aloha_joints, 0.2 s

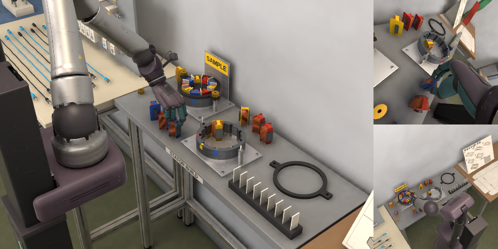R joints -66 41 -42 114 -11 47 118, 418 93 915, 0 0 -100, 17 -99 0, 21, tips 15 29 124, 24 64 126, 6 64 125, -10 40 64, -21 39 58. Torso joints 706. Base. Camera -268 -969 1806, 46 67 -58, 81 -58 -2
[-1.155, 0.715, -0.739, 1.992, -0.199, 0.815, 2.051, 0.21, 0.015, 0.029, 0.124, 0.024, 0.064, 0.126, 0.006, 0.064, 0.125, -0.010, 0.040, 0.064, -0.021, 0.039, 0.058, 0.706, 0.000, 0.000, 0.000]

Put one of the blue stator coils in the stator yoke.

[-1.160, 0.701, -0.746, 1.993, -0.204, 0.827, 2.048, 0.06, 0.017, 0.049, 0.118, 0.022, 0.052, 0.122, 0.005, 0.055, 0.121, -0.010, 0.040, 0.061, -0.020, 0.039, 0.056, 0.706, 0.000, 0.000, 0.000]
